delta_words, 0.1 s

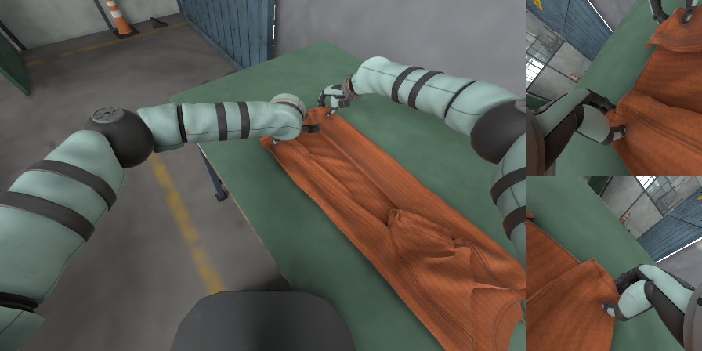R 210 456 539, -1 100 1, -50 -1 86, 16, tips 13 28 103, 18 56 105, 4 57 105. L 27 457 412, 0 100 1, 28 1 -96, 15, tips 13 -29 103, 18 -57 105, 4 -57 105. Base. Head 0 45. Camera 469, 0 85 53, 100 0 0

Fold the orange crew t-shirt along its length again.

R right 1 down 3 open 12t499489502i500502500m500502499 L down 4 near 1 tipaway 0 open 13t499512502i500498500m500499500 B500500500 E500500
